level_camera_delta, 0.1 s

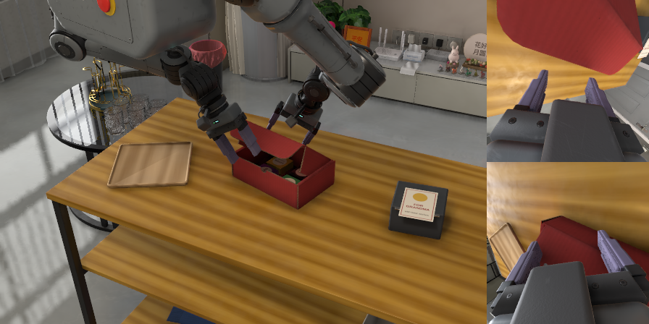R 85 832 1418, -36 87 34, 86 45 -25, 94. L -32 781 1243, 48 85 -21, 77 -52 -38, 64. Base. Camera 933, -2 54 84, 100 4 0

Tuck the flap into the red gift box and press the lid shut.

R500500499500501500500 L511489511500500500499
